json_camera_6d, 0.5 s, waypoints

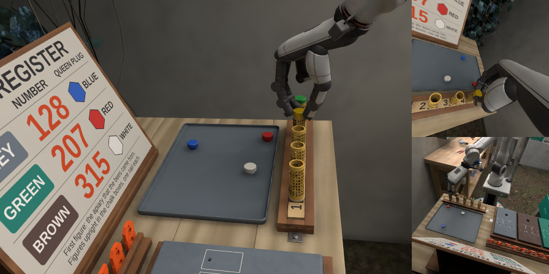R 191 -59 838, 7 86 51, -69 -33 64, 17, tips 21 48 176, 34 86 178, 8 86 177, -15 61 80, -31 59 72. Camera 498, -9 -86 -50
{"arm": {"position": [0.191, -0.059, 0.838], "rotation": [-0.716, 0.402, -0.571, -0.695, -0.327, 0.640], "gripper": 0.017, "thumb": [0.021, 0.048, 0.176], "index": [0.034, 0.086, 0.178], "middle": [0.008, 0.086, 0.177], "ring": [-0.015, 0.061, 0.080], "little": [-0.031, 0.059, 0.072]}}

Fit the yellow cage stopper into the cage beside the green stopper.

{"arm": {"position": [0.191, -0.059, 0.838], "rotation": [-0.716, 0.402, -0.571, -0.695, -0.328, 0.640], "gripper": 0.020, "thumb": [0.021, 0.046, 0.176], "index": [0.034, 0.088, 0.177], "middle": [0.008, 0.088, 0.177], "ring": [-0.014, 0.061, 0.080], "little": [-0.030, 0.059, 0.072]}}
